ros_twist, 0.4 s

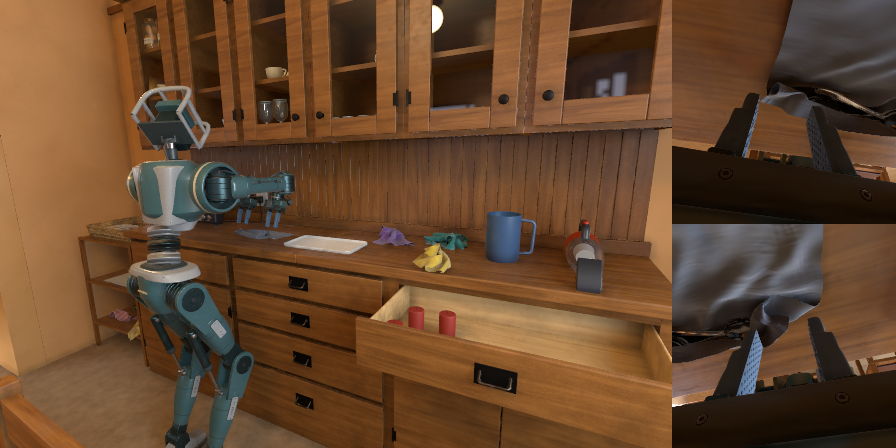R 492 -28 252, -35 0 -94, 1 -100 0, 44. L 490 178 253, -34 -1 -94, 0 -100 1, 44. Base. Camera -770 -1289 599, 80 56 -20, 57 -82 -3

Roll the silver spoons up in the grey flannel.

right_twist: {linear: {x: -0.011, y: 0.003, z: 0.001}, angular: {x: 0.00, y: -0.10, z: 0.00}}
right_gripper: {position: 0.056}
left_twist: {linear: {x: -0.011, y: -0.012, z: 0.001}, angular: {x: 0.00, y: -0.10, z: 0.00}}
left_gripper: {position: 0.056}
cmd_vel: {linear: {x: 0.000, y: 0.000}, angular: {z: 0.000}}
